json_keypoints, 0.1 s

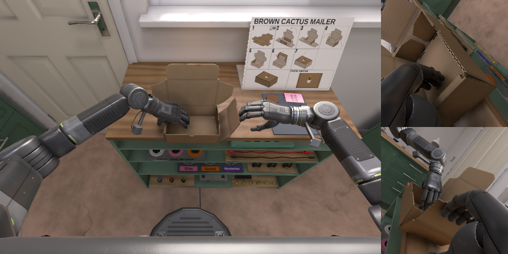R 433 -209 882, 14 62 -77, 17 75 64, 60, tips 15 10 125, 21 84 126, 4 84 125, -12 85 122, -28 87 110. L 481 73 808, 25 1 -97, 6 100 3, 96, tips 15 8 124, 21 -104 125, 4 -103 125, -12 -103 122, -28 -101 104. Base. Head 0 55. Camera 73 -2 1400, 56 0 -83, 0 -100 0
{"right": {"points": [416.5, -283.0, 974.4, 426.3, -238.5, 856.4, 439.9, -178.6, 907.0], "thumb": [15.2, 9.5, 124.7], "index": [20.9, 83.9, 125.6], "middle": [3.7, 84.3, 125.4], "ring": [-12.3, 84.5, 121.8], "little": [-27.6, 86.6, 109.6]}, "left": {"points": [450.9, 71.3, 924.0, 484.3, 130.9, 809.6, 477.3, 15.2, 806.1], "thumb": [14.9, 8.3, 124.0], "index": [20.9, -103.6, 124.6], "middle": [3.9, -102.7, 125.5], "ring": [-12.3, -102.9, 121.8], "little": [-28.0, -100.8, 104.3]}, "base": [0.0, 0.0, 0.000], "head": [-0.001, 0.960]}

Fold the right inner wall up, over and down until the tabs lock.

{"right": {"points": [437.4, -246.9, 997.8, 441.2, -212.2, 876.2, 449.7, -146.8, 921.4], "thumb": [15.2, 9.6, 124.7], "index": [20.8, 84.0, 125.6], "middle": [3.7, 85.5, 125.4], "ring": [-12.3, 84.2, 121.7], "little": [-27.4, 86.5, 109.6]}, "left": {"points": [449.6, 71.0, 917.9, 482.7, 131.9, 804.8, 475.3, 19.1, 798.5], "thumb": [14.9, 8.6, 124.7], "index": [24.5, -97.0, 126.4], "ring": [-12.2, -103.1, 121.8], "little": [-28.3, -102.2, 103.4]}, "base": [-0.1, 0.0, 0.000]}
